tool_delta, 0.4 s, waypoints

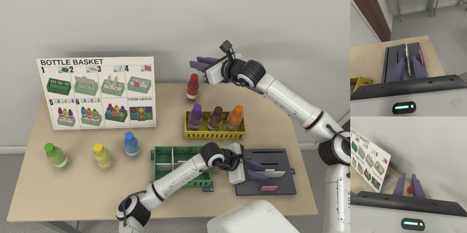R 96 726 666, -51 55 66, 79 0 61, 22. L 337 939 341, 78 63 1, 2 0 -100, 26. Base. Camera 1812, 2 85 52, 100 -3 0

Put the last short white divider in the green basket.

L500500500500500500474 B500500500
